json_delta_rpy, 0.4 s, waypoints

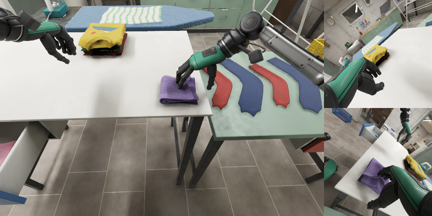R 539 -113 929, -1 9 -100, 0 100 9, 86, tips 15 -4 124, 21 97 125, 4 97 125, -12 97 122, -28 97 106. L 589 298 1014, 19 -11 -97, -96 20 -21, 22, tips 15 -28 125, 21 -65 125, 4 -66 125, -13 -66 122, -27 -69 109. Base. Head 0 42. Camera 141 0 1283, 65 0 -76, 0 -100 0

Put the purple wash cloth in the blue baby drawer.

{"right": {"position": {"x": 0.4, "y": -14.6, "z": -4.9}, "rotation": {"roll": 1.6, "pitch": -0.1, "yaw": 0.0}, "grip": 0.91, "thumb": {"thumb_x": 0.0, "thumb_y": -0.9, "thumb_z": 0.0}, "index": {"index_x": 0.0, "index_y": 0.3, "index_z": 0.0}, "middle": {"middle_x": 0.0, "middle_y": 0.9, "middle_z": 0.0}, "ring": {"ring_x": 0.0, "ring_y": 1.5, "ring_z": 0.0}, "little": {"little_x": -0.1, "little_y": 1.5, "little_z": -0.5}}, "left": {"thumb": {"thumb_x": -0.1, "thumb_y": -0.1, "thumb_z": 0.0}, "index": {"index_x": 0.0, "index_y": 0.1, "index_z": 0.0}, "middle": {"middle_x": 0.0, "middle_y": 0.1, "middle_z": 0.0}, "ring": {"ring_x": 0.0, "ring_y": 0.1, "ring_z": 0.0}, "little": {"little_x": 0.0, "little_y": 0.2, "little_z": 0.0}}, "base": {"forward": 0.0, "left": -0.1, "turn_left": 0.0}}
